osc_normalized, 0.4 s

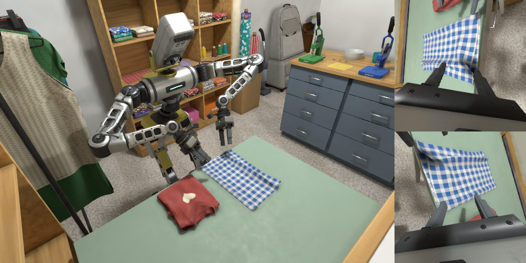R 436 -85 853, 61 38 -70, 78 -10 62, 65. L 411 70 849, 56 -39 -73, -76 10 -64, 66. Base. Camera 1036 -527 1523, -68 47 -57, 60 79 -7

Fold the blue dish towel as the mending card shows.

[0.362, 0.066, 0.026, 0.184, 0.103, -0.375, -0.11, 0.046, 0.015, 0.005, 0.282, -0.020, -0.300, -0.10, -0.002, 0.000, 0.000]
